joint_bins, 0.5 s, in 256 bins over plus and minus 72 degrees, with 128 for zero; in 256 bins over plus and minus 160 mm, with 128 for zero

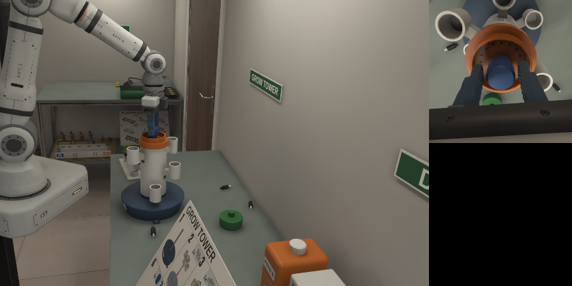R joints -41 6 117 0 56 31, 373 267 1093, 0 0 -100, -17 98 0, 41. Torso joints 527. Base. Camera 899 -809 1509, -26 90 -36, 95 30 6

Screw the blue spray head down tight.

128 128 128 127 128 26 96 128 128 128 128
